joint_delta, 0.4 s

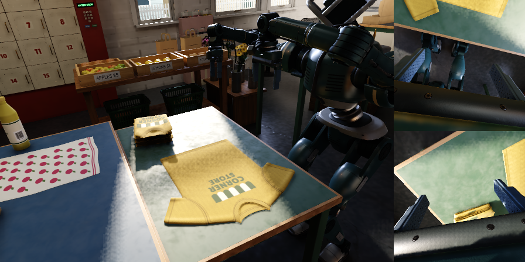R joints 27 99 -9 107 111 -96 30, 354 -439 250, 11 18 -98, 21 96 20, 110. L joints 118 4 -85 90 -62 96 -91, 346 -65 305, 0 0 -100, 0 -100 0, 110. Torso joints 288. Base. Camera 966 688 618, -35 -81 -47, -90 43 -7

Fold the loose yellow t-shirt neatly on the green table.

R676376339446430471509500 L502500499499502500499500 B500500500
